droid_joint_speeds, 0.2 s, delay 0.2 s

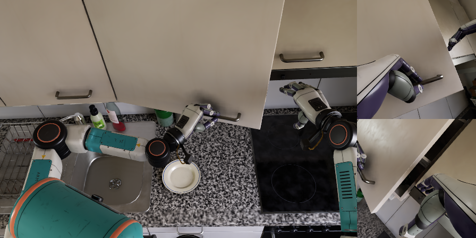R joints 75 104 -54 99 129 -45 -31, 440 -499 614, 54 19 -82, 77 28 57, 93, tips 15 -10 122, 21 103 119, 4 105 123, -13 105 119, -28 102 98. L joints 95 7 -95 110 -6 -58 119, 464 -280 554, 45 -74 -50, -58 19 -79, 2, tips 15 -38 121, 22 -57 122, 3 -54 123, -12 -50 119, -26 -64 107. Torso joints 666. Camera -185 -243 1362, 62 8 -78, 2 -100 -8

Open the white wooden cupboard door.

[0.00, 0.02, -0.05, 0.02, 0.03, 0.04, -0.03, 0.00, 0.000, 0.000, 0.000, 0.000, 0.000, 0.000, 0.000, 0.000, 0.000, 0.000, 0.000, 0.000, 0.000, 0.000, 0.000, -0.06, 0.50, 0.00, 0.63, -0.19, 0.41, 0.03, 1.00, 0.000, 0.000, 0.000, 0.000, 0.000, 0.000, 0.000, 0.000, 0.000, 0.000, 0.000, 0.000, 0.000, 0.000, 0.000, 0.013]
